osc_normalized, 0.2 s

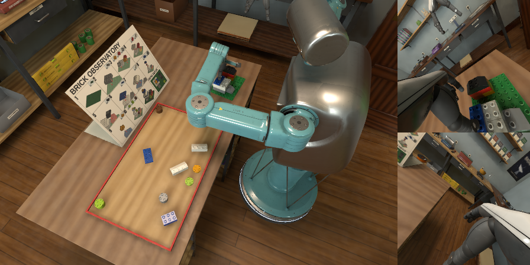R 418 -420 205, 0 0 -100, 98 -20 0, 96, tips 15 -12 123, 21 106 124, 4 106 125. L 480 -120 69, 1 -3 -100, -26 97 -3, 48, tips 13 -3 123, 15 -89 124, 6 -43 74. Base. Camera 229 743 888, 21 -51 -83, -92 -40 1

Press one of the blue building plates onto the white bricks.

[0.000, 0.000, 0.000, 0.000, 0.000, 0.000, -1.00, 0.000, 0.000, 0.000, 0.000, 0.000, 0.000, 0.000, 0.000, 0.000, -0.003, -0.002, 0.020, -0.014, -0.005, 0.001, 0.08, 0.003, -0.007, 0.002, 0.000, 0.000, 0.000, 0.000, 0.000, 0.000, 0.000, 0.000, 0.000]
